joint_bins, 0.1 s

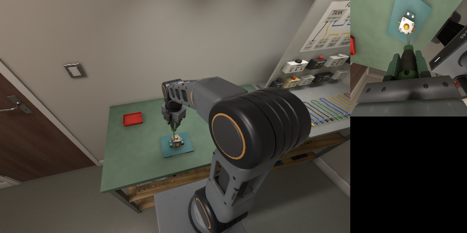R joints -8 2 119 0 59 61, 411 47 234, 0 0 -100, -81 -59 0, 31. Torso joints 567. Base. Head -15 47. Camera 16 146 715, 66 -18 -73, -26 -97 0

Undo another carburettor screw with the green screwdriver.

128 128 128 128 128 82 63 128 128 128 128 128 128
